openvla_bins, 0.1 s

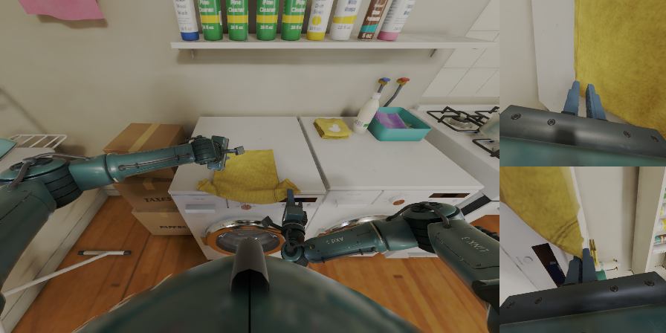R 144 98 601, 11 -67 73, 1 -74 -67, 2. L -89 -47 659, 18 -2 98, -16 99 5, 12. Base. Head 0 45. Camera 1358, 0 -71 -71

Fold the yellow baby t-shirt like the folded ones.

128 128 128 128 128 128 0 133 124 137 124 128 129 29 128 128 128 128 128
